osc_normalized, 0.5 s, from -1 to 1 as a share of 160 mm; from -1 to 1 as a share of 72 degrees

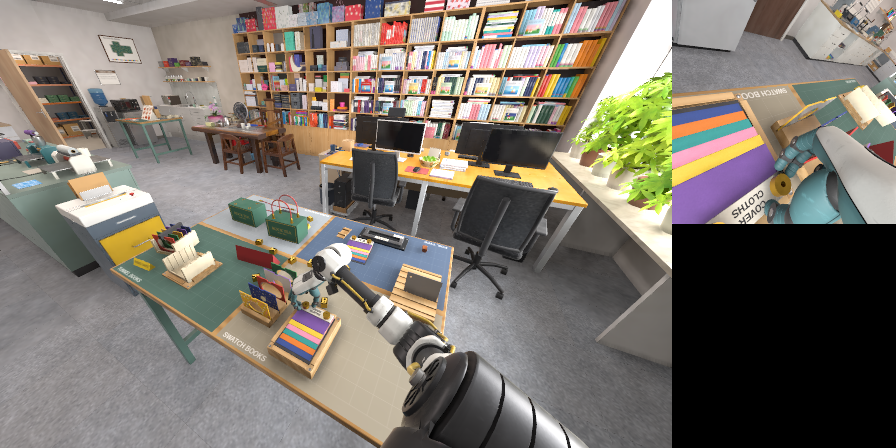R 469 -352 77, 0 -1 -100, 67 74 -1, 33, tips 16 23 124, 24 71 125, 6 71 125, -10 41 65, -22 39 59. Base. Head -46 32. Camera 54 -69 712, 59 -60 -54, -72 -70 0

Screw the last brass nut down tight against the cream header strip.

[0.012, 0.004, -0.001, 0.008, -0.001, 0.264, 0.30, 0.000, 0.000, 0.000, 0.000, 0.000, 0.000, 0.000, 0.000, 0.000, 0.000, 0.000, 0.000, 0.000, 0.000, 0.000, 0.000, 0.000, 0.000, 0.000, 0.000]
